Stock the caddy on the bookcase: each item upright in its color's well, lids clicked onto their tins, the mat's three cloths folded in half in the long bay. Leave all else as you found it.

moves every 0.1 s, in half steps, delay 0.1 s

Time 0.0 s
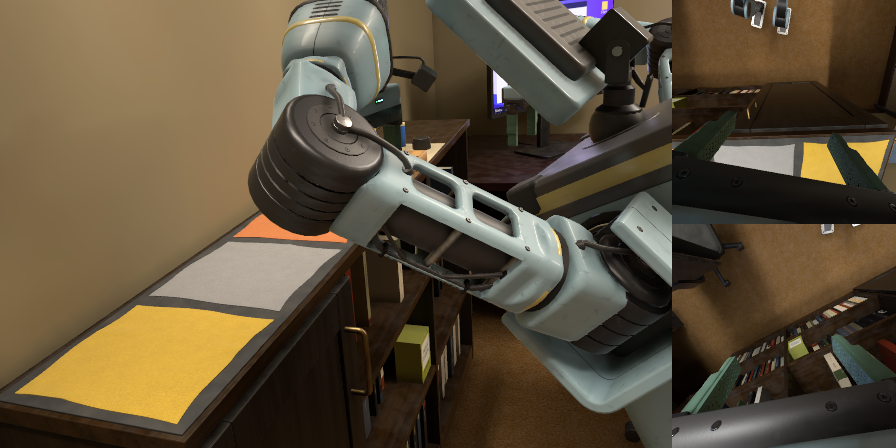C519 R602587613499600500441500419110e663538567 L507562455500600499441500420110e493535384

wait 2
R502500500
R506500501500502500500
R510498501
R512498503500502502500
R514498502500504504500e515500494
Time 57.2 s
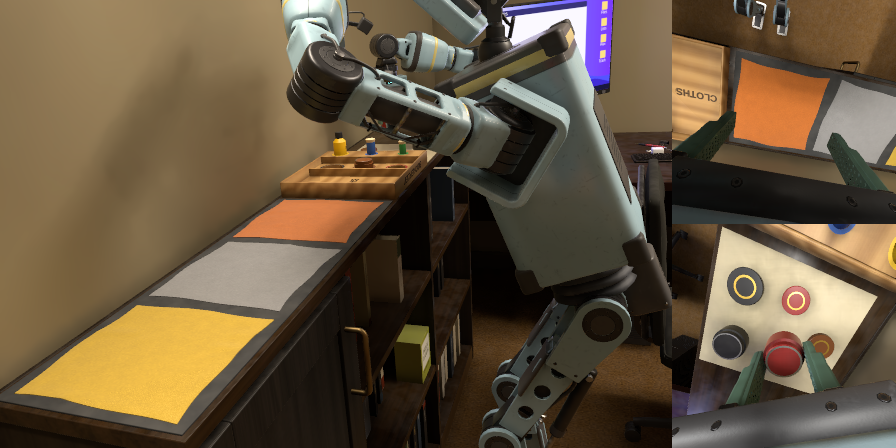C519 R531583705500600500403500476045e602553718 L493549562500600499463499407110e494529494

R497494406e475486495
R497498404
R499498403
R499500403
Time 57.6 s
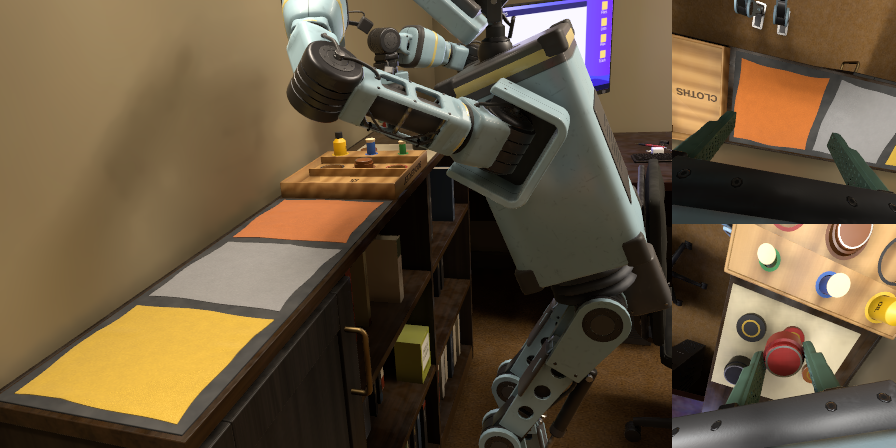C519 R530582685501600501403501476045e595550717 L493549562500600499463499407110e494529494

R497498404
R499498403
R499498405e447480478
R497502408e447476474
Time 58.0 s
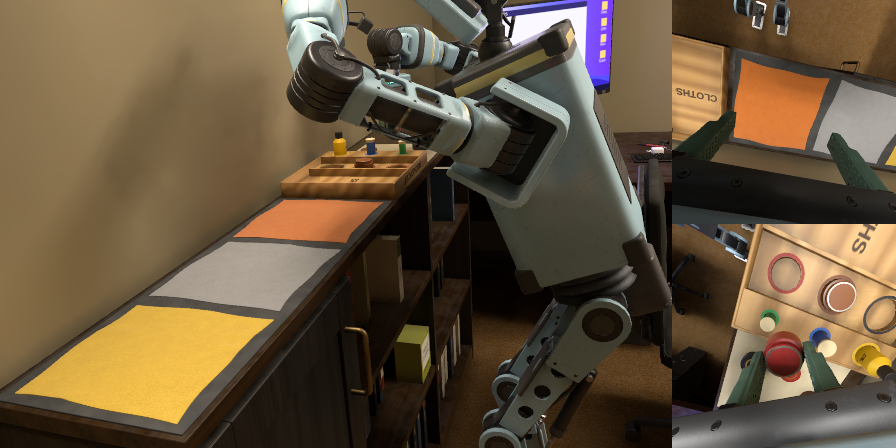C519 R530582664501600501403501476045e583547712 L493549562500600499463499407110e494530494

R498520416
R500540428
R501562460
R500570486
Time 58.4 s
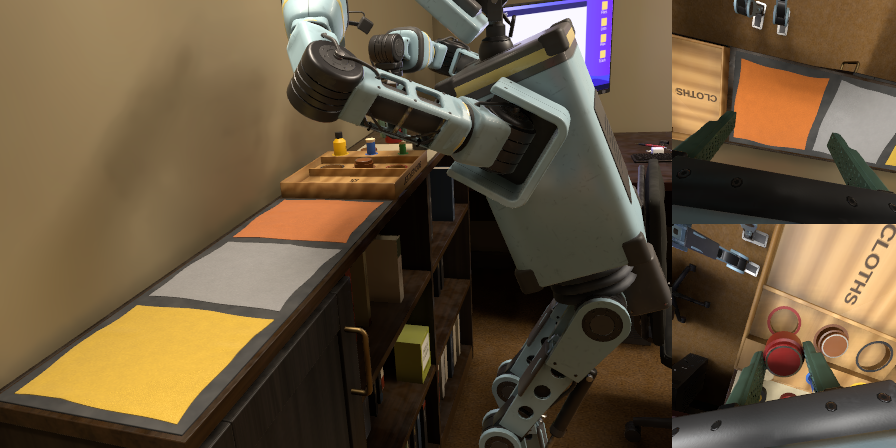C519 R530588647501600501403501476045e574547708 L493549562500600499463499407110e494529494

R500560500
R500540502
R500518500500500502500
R500506500
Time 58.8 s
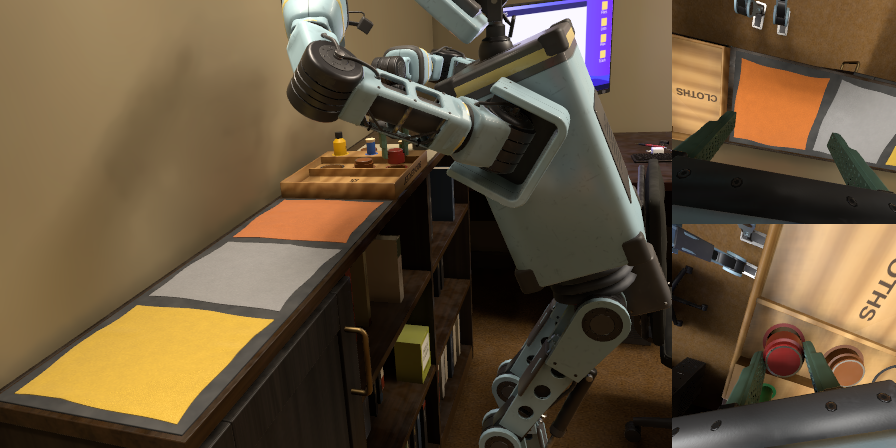C519 R530599647501600500403501476045e574552709 L493549562500600499463499407110e494529494

hold
hold
R500502502
R502506502
R502508500
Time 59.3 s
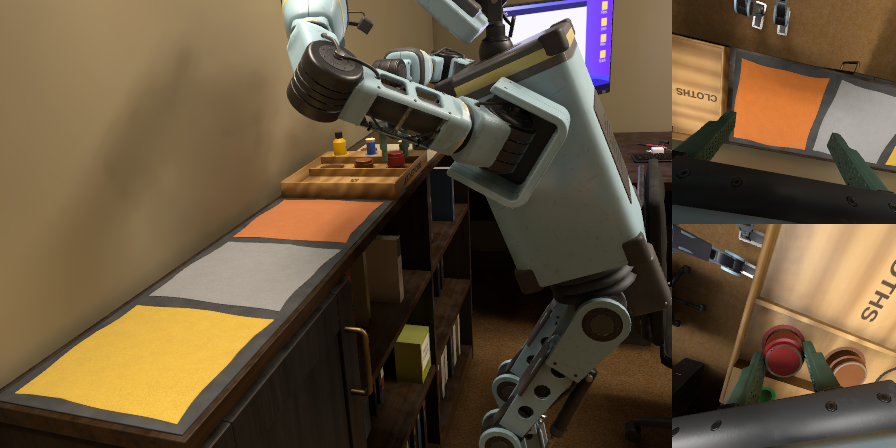C519 R530600647500600500403500476045e574552709 L493549562500600499463499407110e494529494

R500510500
R500510500
R500512500
R500512500
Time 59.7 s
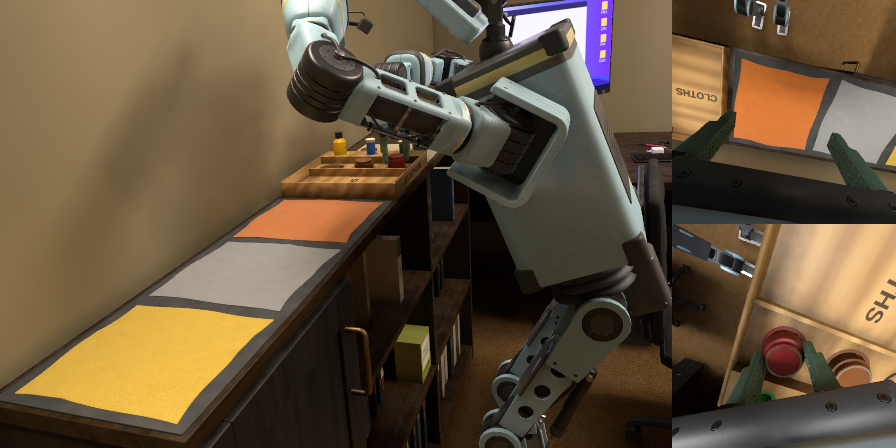C519 R530602647500600500403500476045e574553709 L493549562500600499463499407110e494529494

R500512500
R500510500
R500508500
R500506500
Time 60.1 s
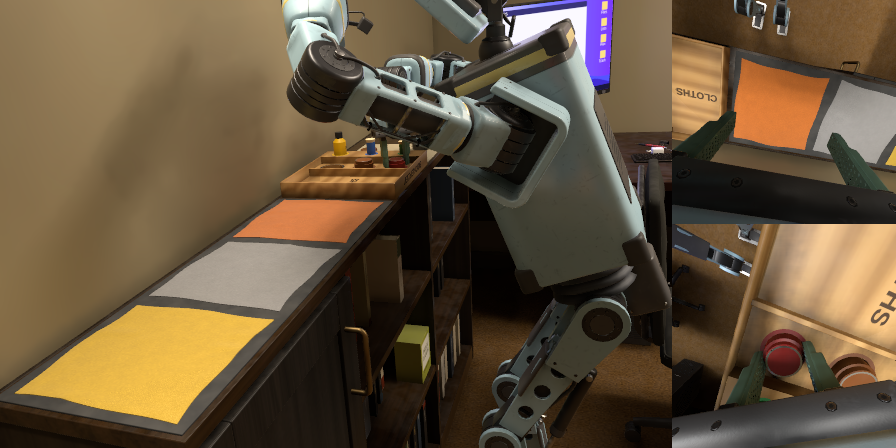C519 R530604647500600500403500476045e574554710 L493549562500600499463499407110e494529494

R500500500
hold
hold
hold
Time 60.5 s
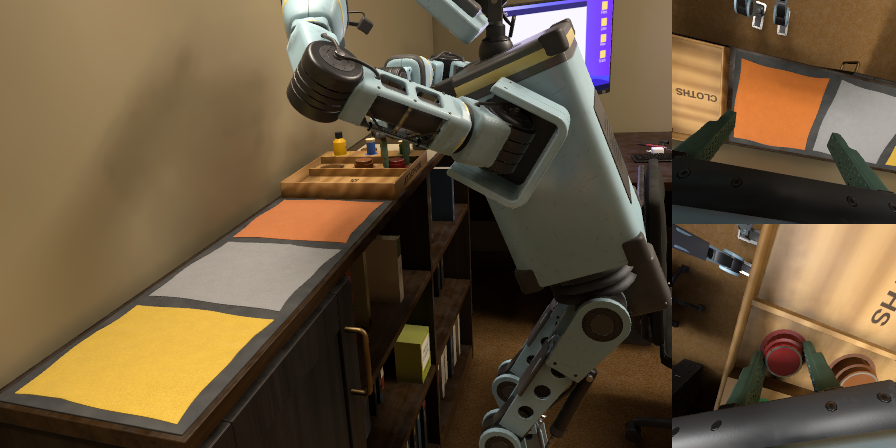C519 R530604647500600500403500476045e574554710 L493549562500600499463499407110e494529494

hold
hold
R500500500500500500510
hold
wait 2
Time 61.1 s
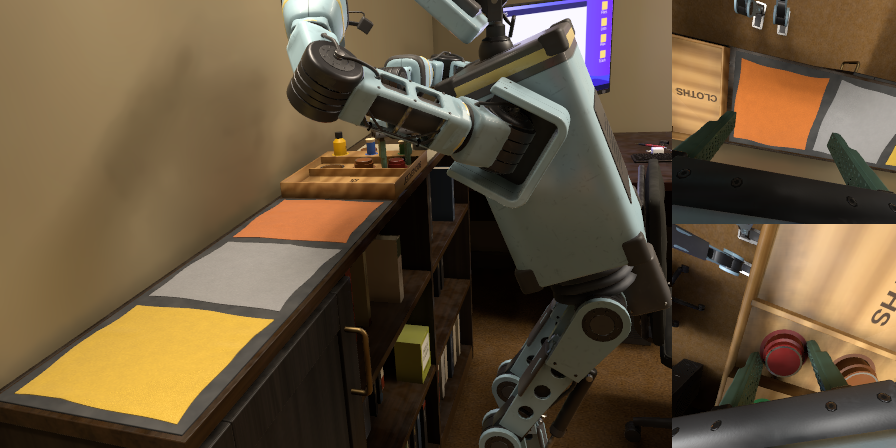C519 R530604647500600500403500476055e574554710 L493549562500600499463499407110e494529494

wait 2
R500482500
R500462500
R498440500
R500428504500500498503
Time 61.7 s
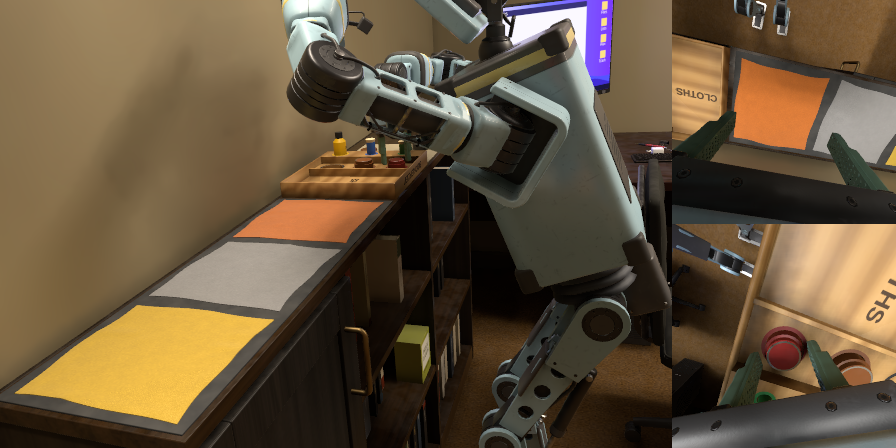C519 R530599647500600500403500476055e574551709 L493549562500600499463499407110e494529494

R509432523
R518450548500502500500
R524476570498504500500
R528494581500504500504
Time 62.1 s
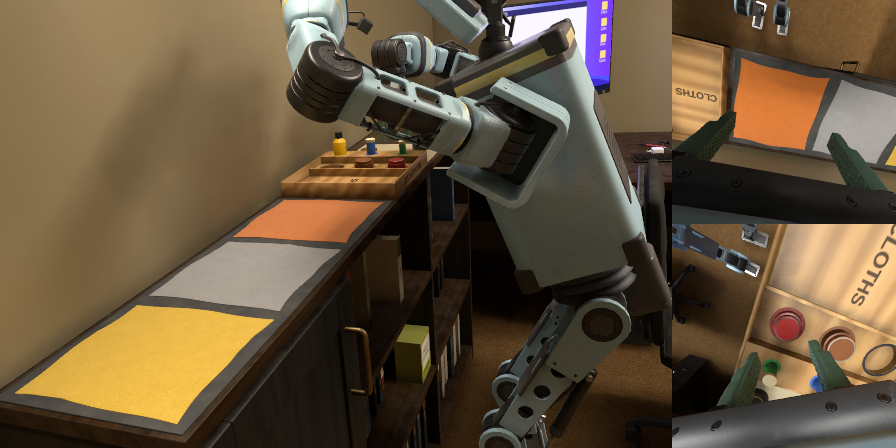C519 R532586654500600500403500477058e583548713 L493549562500600499463500407110e494529494

R530504583500504500500
R530504583500504500503e581516525
R530502585500504500500e579510517
R530502585502504500500
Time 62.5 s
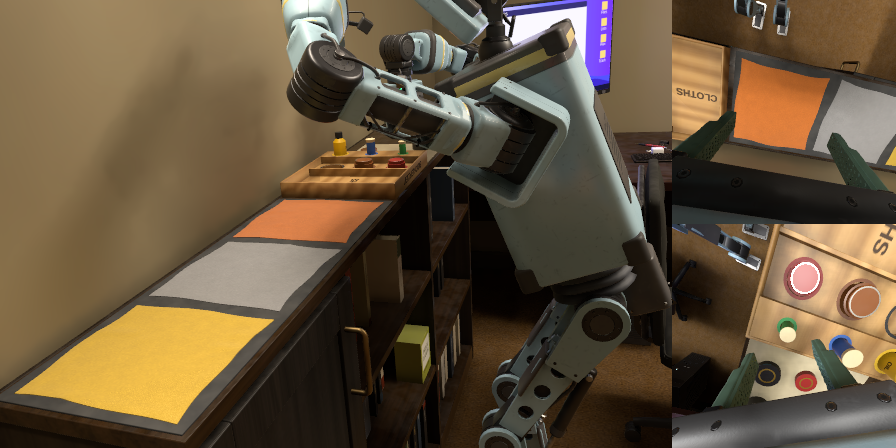C519 R539586672500600499402500480065e600552718 L493549562500600499463500407110e494529494

R530504583502504500500
R528504583500504500505
R530504585500506500500
R530504585
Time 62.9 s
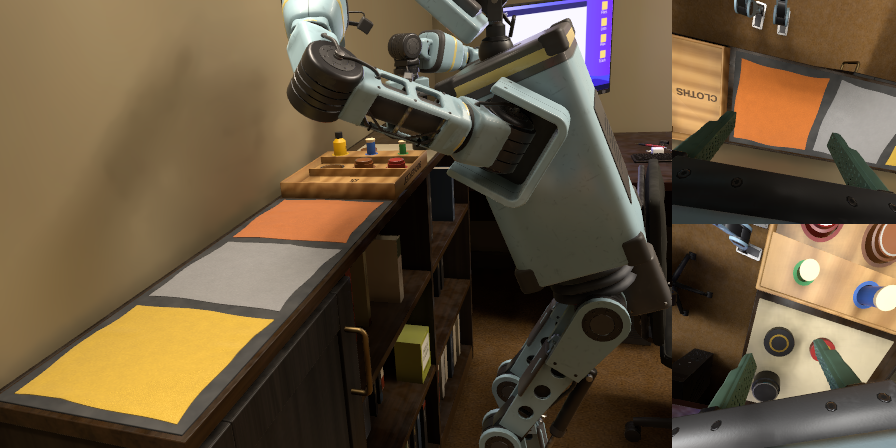C519 R545587690500600499401500483070e615556719 L493549562500600499463500407110e494529494

R530504583500504498500
R530508583500504498504
R525526572502504500500
R521548558502504500500
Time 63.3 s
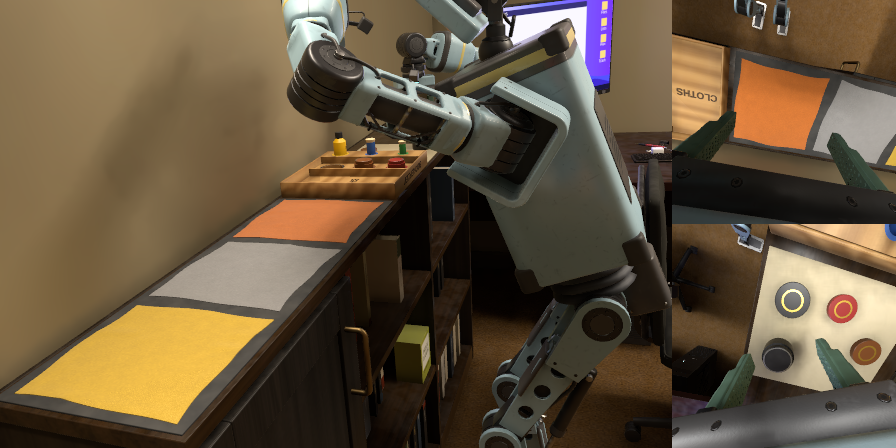C519 R552589708500600499401500487074e625559718 L493549562500600499463500407110e494529494

R512564535
R503570512
R500558500
R500538500
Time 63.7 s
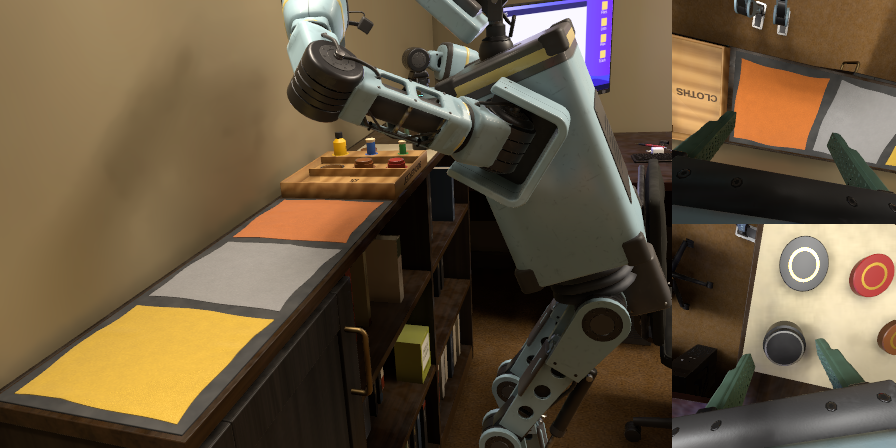C519 R554602714501600500401501488074e630562717 L493549562500600499463499407110e494529494

R500518500
hold
hold
hold
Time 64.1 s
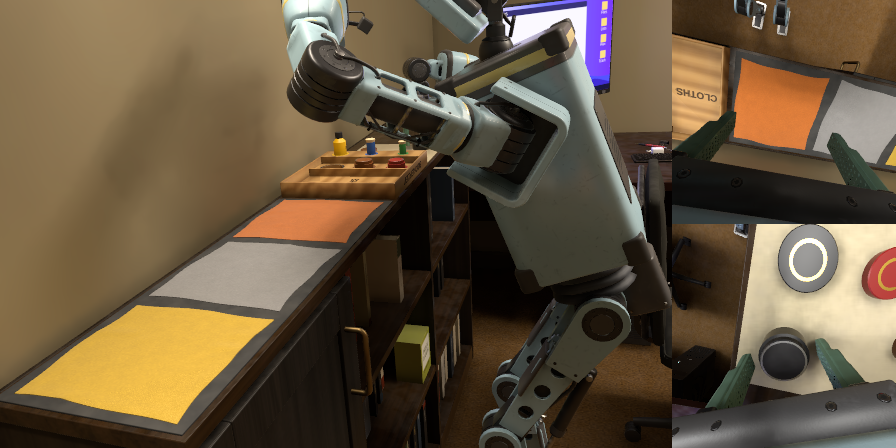C519 R554606714501600500401501488074e630562717 L493549562500600499463499407110e494529494

R500500498500500500495
hold
R500500500500500500495
hold
R500500500500500500495
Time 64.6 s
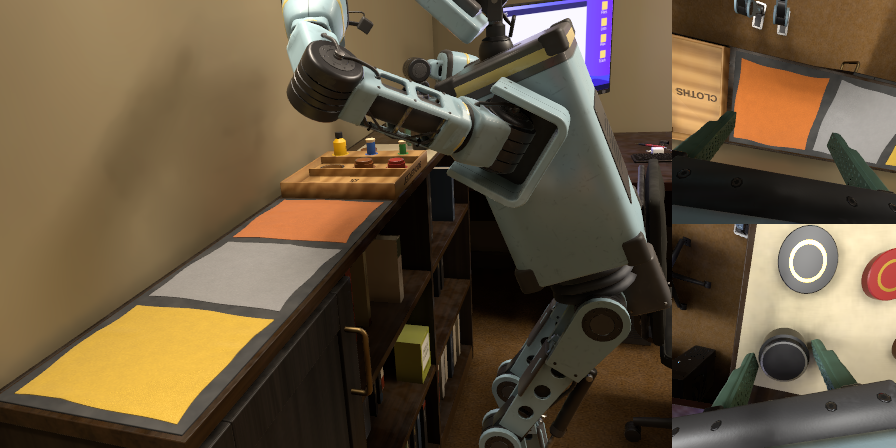C519 R554606714501600500401501488065e630562717 L493549562500600499463499407110e494529494

hold
R500500500500500500495
hold
R500500500500500500495
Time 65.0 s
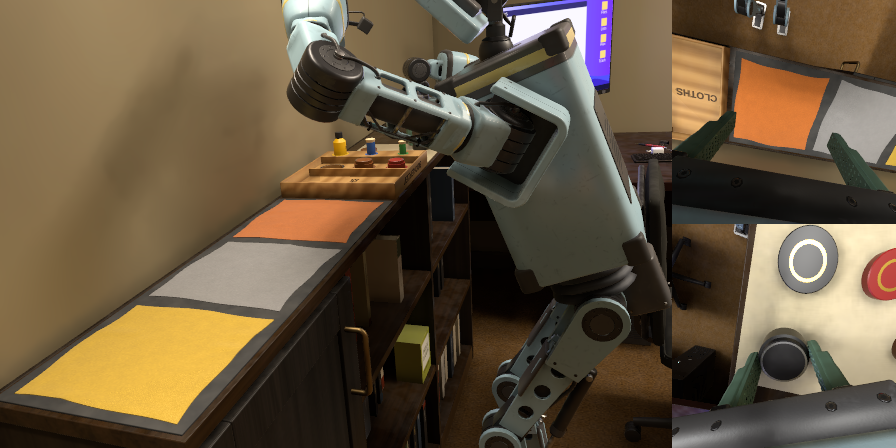C519 R554606714501600500401501488055e630562717 L493549562500600499463499407110e494529494

hold
hold
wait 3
R500482500
R500462500
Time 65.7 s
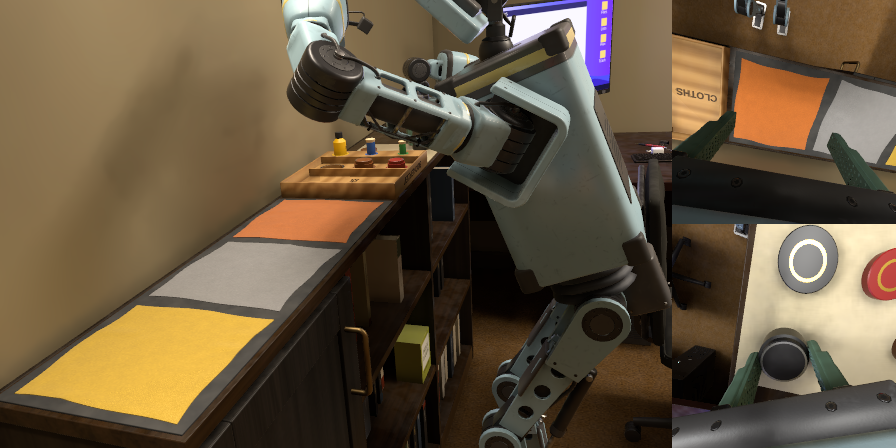C519 R554605714501600500401501488055e630562717 L493549562500600499463499407110e494529494

R491438495500500502500
R480426486
R460432470e447476508
R443448456e428472506
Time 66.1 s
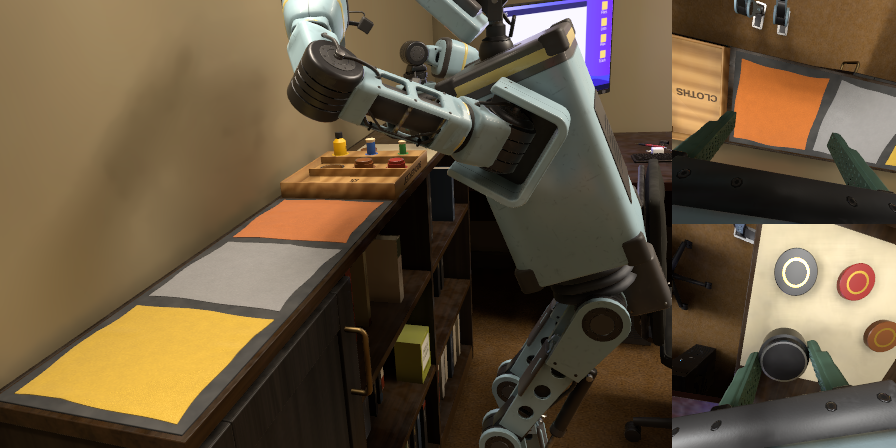C519 R550591711500600500401500488055e623559719 L493549562500600499463499407110e494529494

R432460450e422474503
R429470448e419480499
R429472446e419474493
R429474444e414478488
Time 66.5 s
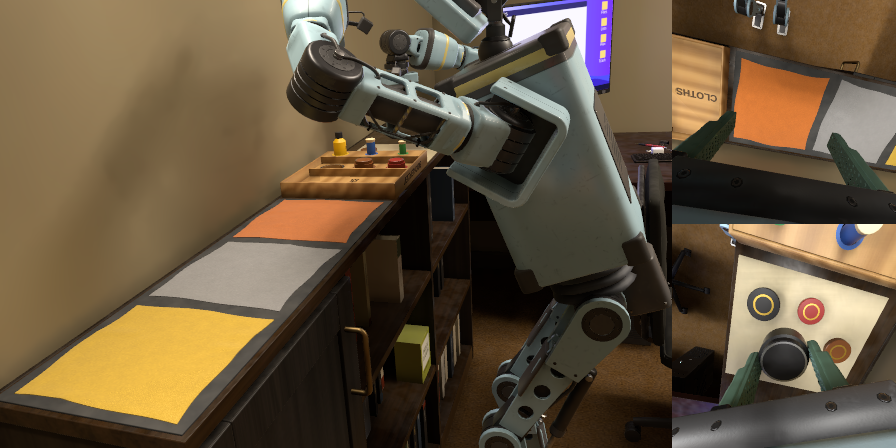C519 R535583699500600500401500488055e605553718 L493549562500600499463499407110e494529494

R427474444e418478483
R427480444e415478478
R427482444e422470473
R427486444500500502500e428464468
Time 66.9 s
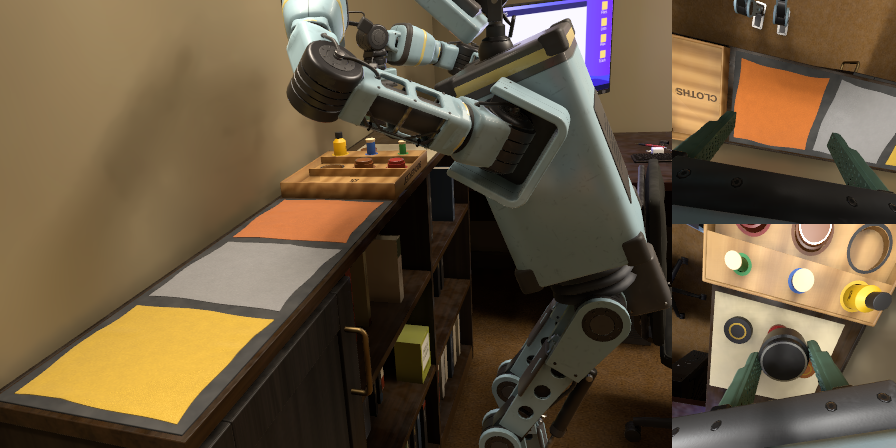C519 R519579688501600500401501488055e587548714 L493549562500600499463499407110e494530494

R427488442e429468464
R427496440
R427500442
R427500442
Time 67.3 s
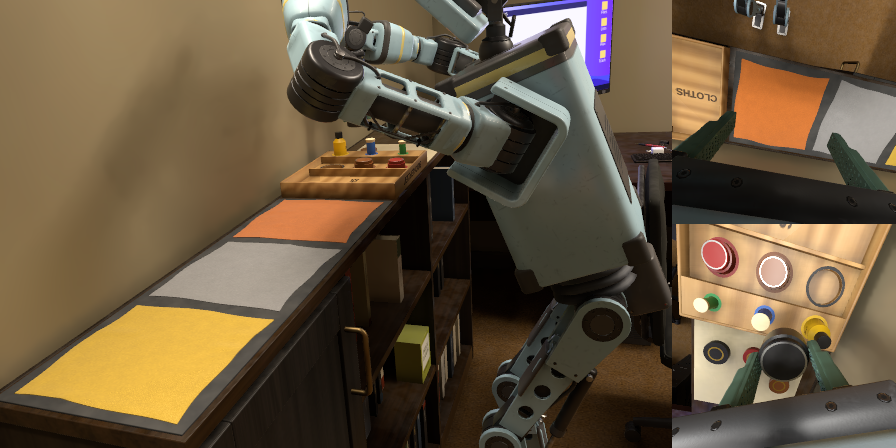C519 R503577675500600500401500488055e571543706 L493549562500600499463499407110e494529494

R427500440
R431508444
R449538460e456510465
R471568477e476524487
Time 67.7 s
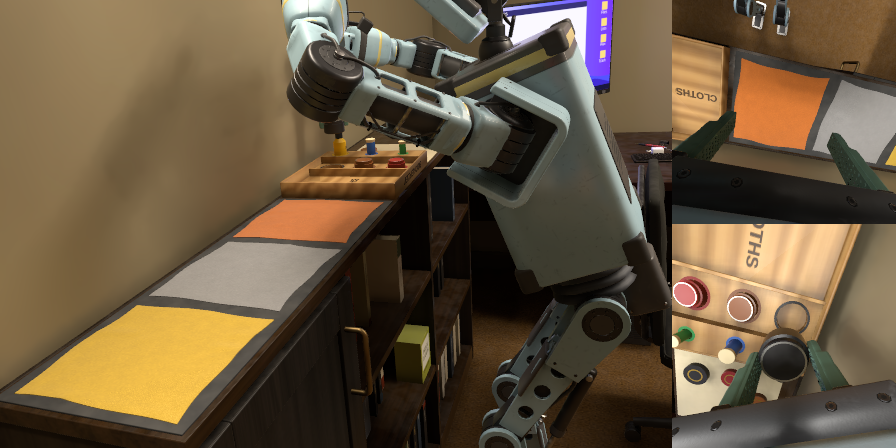C519 R489580664500600500401500488055e557543695 L493549562500600499463499407110e494529494

R489582493e490536503
R498580500e499536510
R500560502
R502540500502500500500
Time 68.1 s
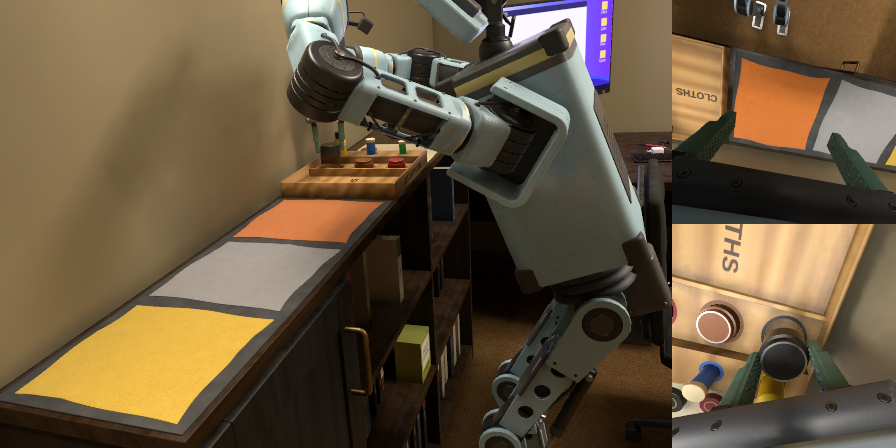C519 R487597663500600500401500488055e556551697 L493549562500600499463499407110e494530494

R502516498
hold
R500500500
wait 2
R500502500
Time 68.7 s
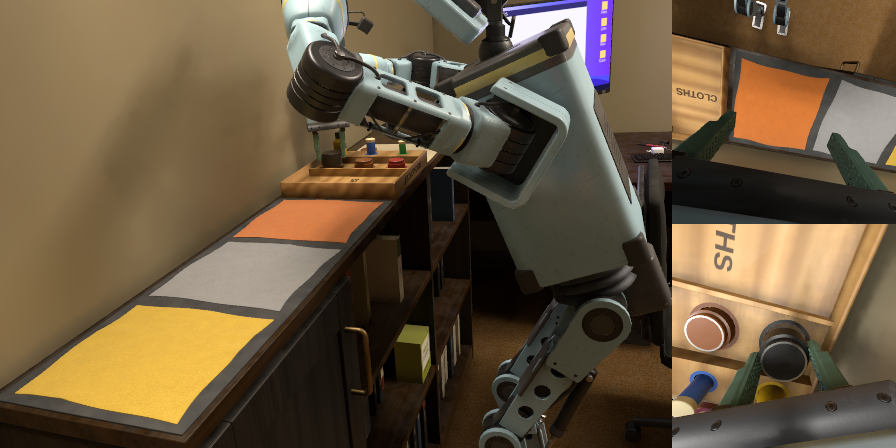C519 R487599663500600501401500488055e556552697 L493549562500600499463499407110e494529494

R500504500
R500508500
R500510500
R500512500
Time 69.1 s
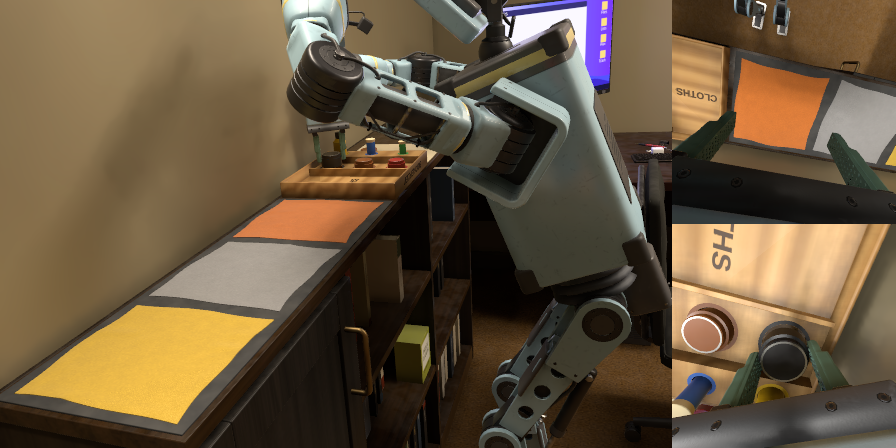C519 R487601663500600501401500488055e556552697 L493549562500600499463499407110e494529494

R500512500
R500510500
R500510500
R500510500
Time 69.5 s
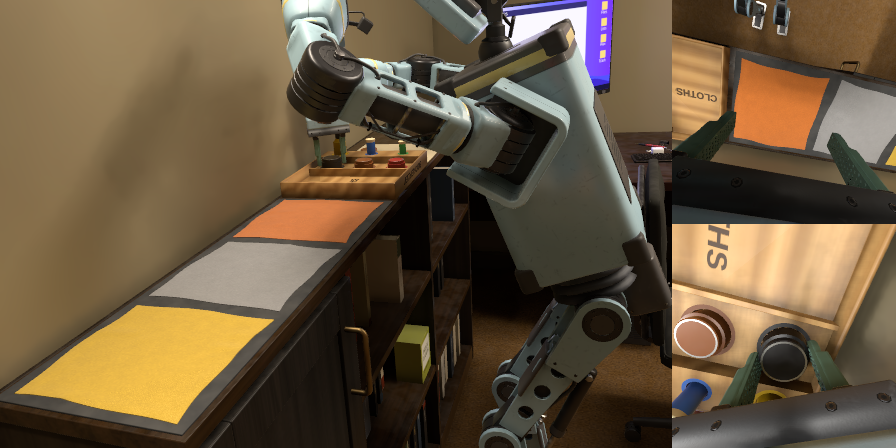C519 R487603663500600500401500488055e556554697 L493549562500600499463499407110e494529494

R500512500
R500510500
R500500500
hold
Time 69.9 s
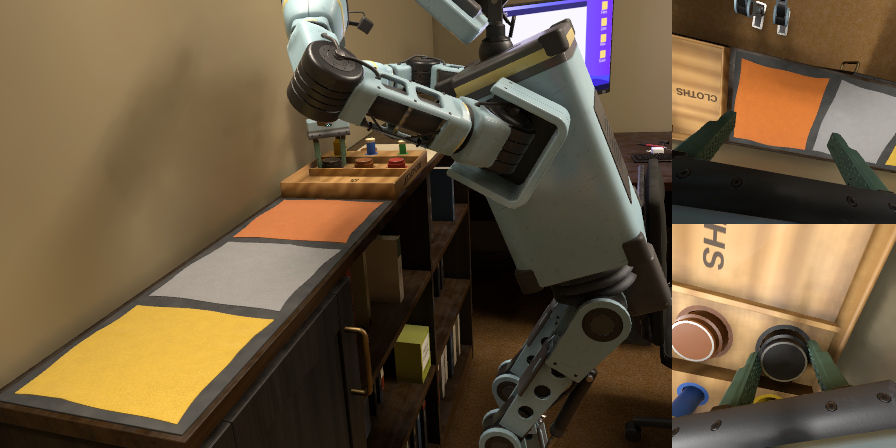C519 R487604663500600501401500488055e556554697 L493549562500600499463499407110e494529494

hold
hold
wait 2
R500500500500500500510
R500500500500500500508
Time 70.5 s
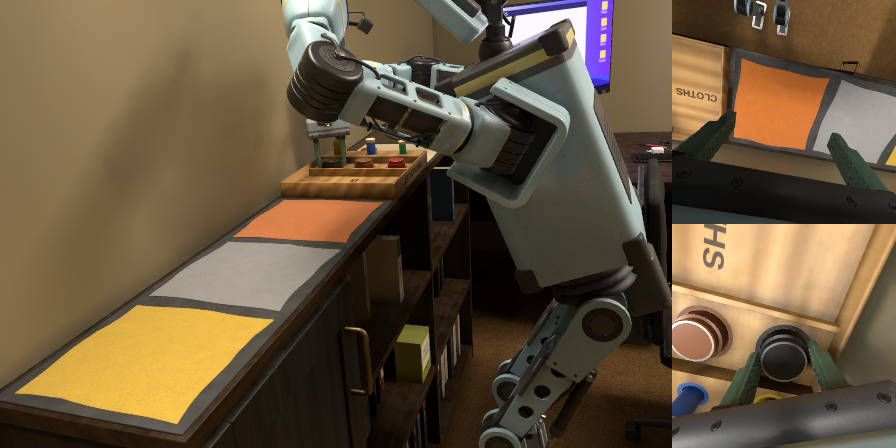C519 R487604663500600500401500488057e556554697 L493549562500600499463499407110e494529494

hold
hold
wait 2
R500482500
R500460500
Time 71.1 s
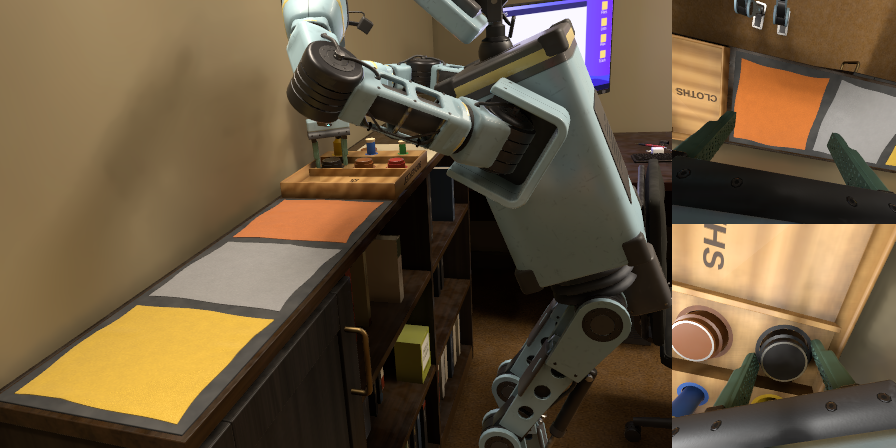C519 R487604663500600501401500488063e556554697 L493549562500600499463499407110e494530494

R500436500
R502420502498502500500
R505414509
R511420523500500500500
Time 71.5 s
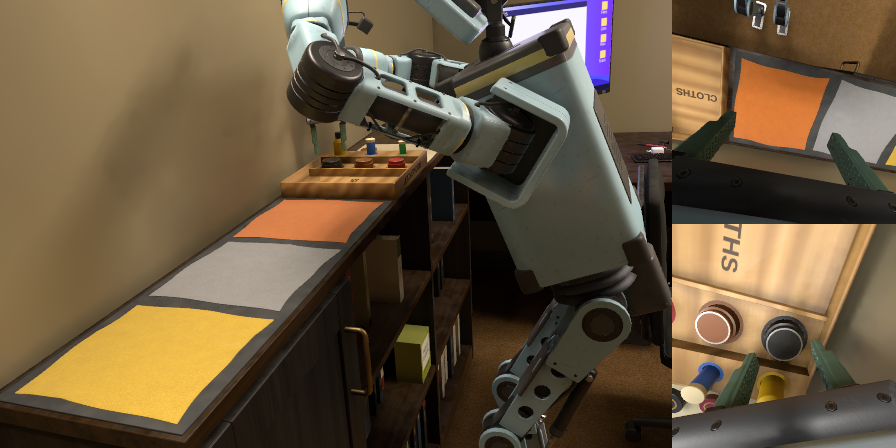C519 R487589663499600500401499489063e556547696 L493549562500600499463499407110e494529494

R524450550500498500500e528474519
R537480572500498500503e549492539
R544498585e553502544
R542500586500498500503
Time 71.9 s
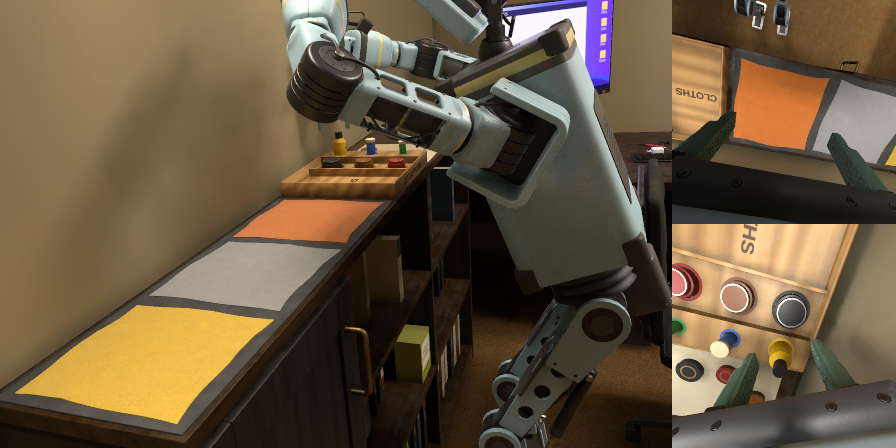C519 R494580675499600500401499488066e566545703 L493549562500600499463500407110e494530494

R542500584
R542500582
R542500584500498498500
R542500586
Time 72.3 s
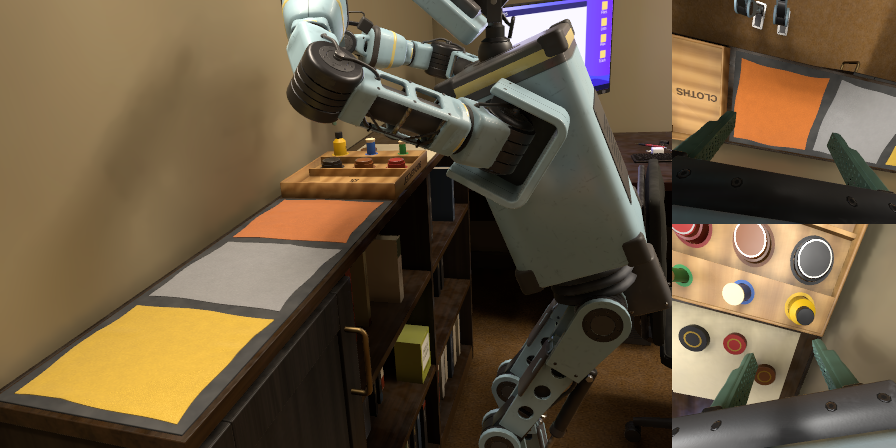C519 R503580693499600500401499487067e577547710 L493549562500600499463500407110e494530494

R542502586500498500503e549502522
R542510582
R534532568
R526560553
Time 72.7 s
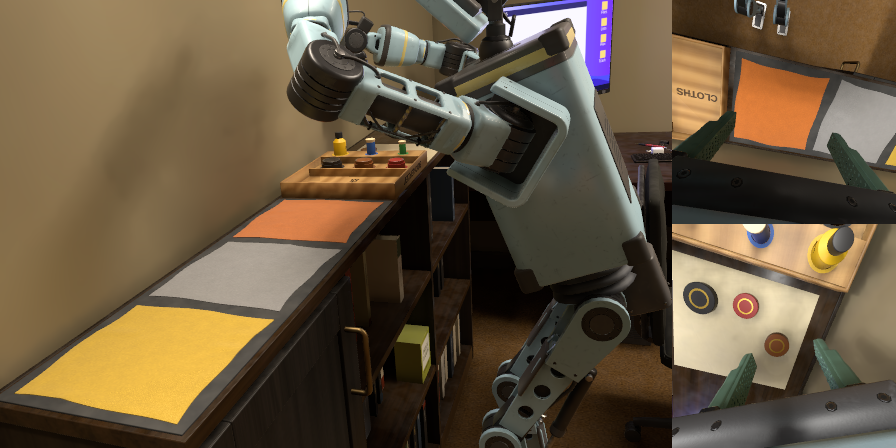C519 R512582711499600499401499485070e587549714 L493549562500600499463500407110e494529494

R514572531
R505576511
R502560500
R500540498
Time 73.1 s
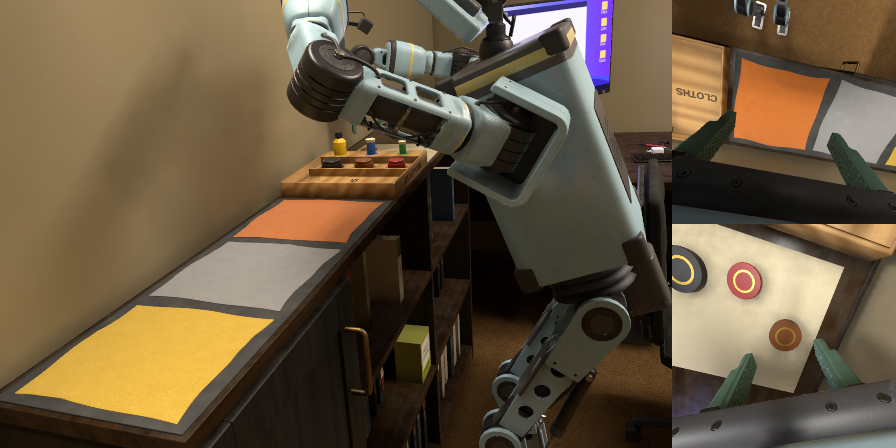C519 R515597717500600499401500485070e591556716 L493549562500600499463499407110e494529494

R500518498
R500506500
hold
hold
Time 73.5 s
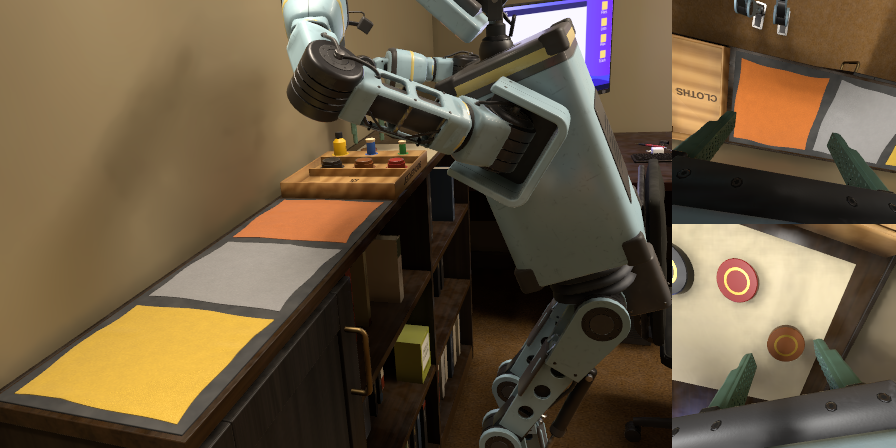C519 R515601716500600500401500485070e591557716 L493549562500600499463499407110e494529494

R500508500500498500500
R500518500
R498528500
R498532500
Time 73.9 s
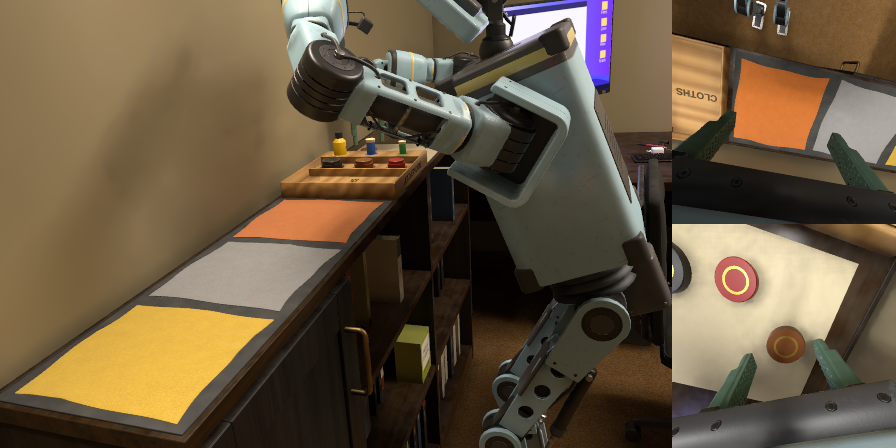C519 R515603716500600500401499485070e591558717 L493549562500600499463499407110e494529494

R498528500502500498500
R498518500
R500510500
Re506492501
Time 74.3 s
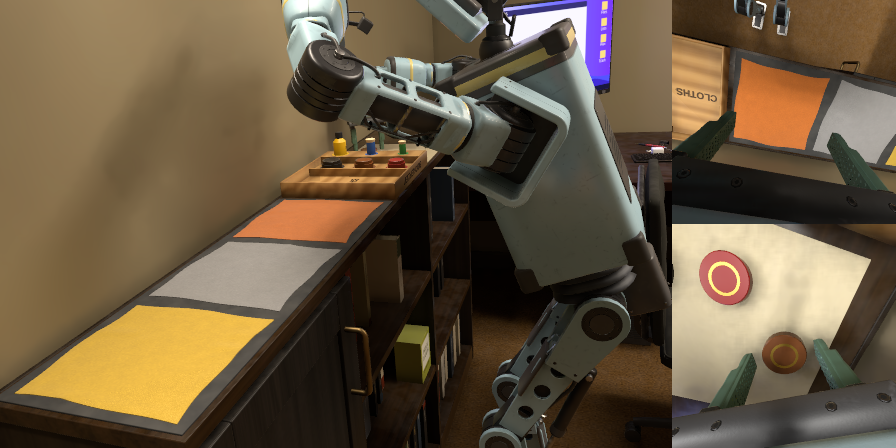C519 R514608716500600500401501485070e591560717 L493549562500600499463499407110e494529494

hold
hold
R498496500500498500491
hold
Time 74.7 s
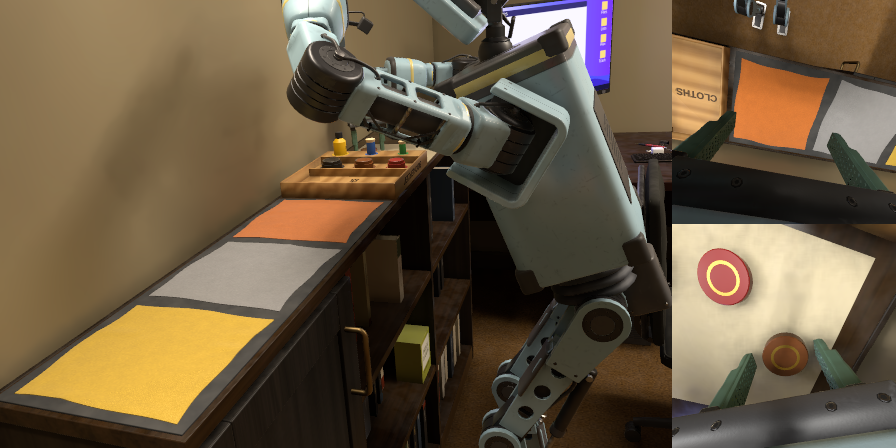C519 R515609717500600500401500484070e591559717 L493548562500600499463499407110e494529494

hold
R500500500500500500491
hold
R500500500500500500491
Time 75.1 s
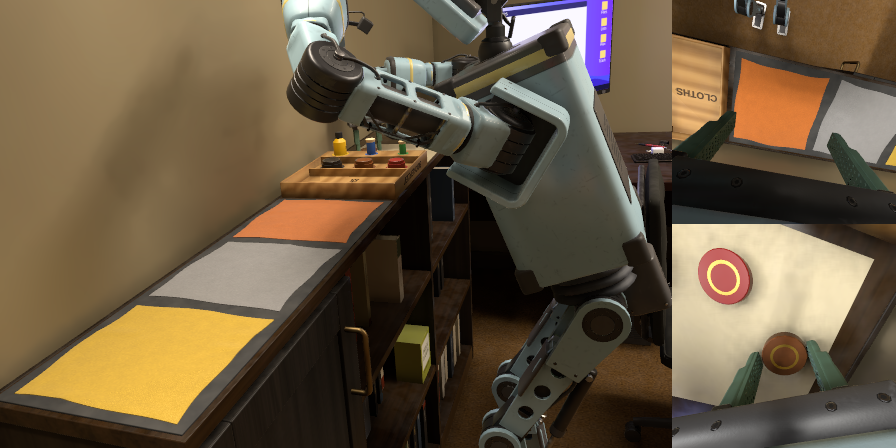C519 R514608717501600500401501484052e591559717 L493549562500600499463499407110e494530494

hold
hold
hold
R500500500500500502491
hold
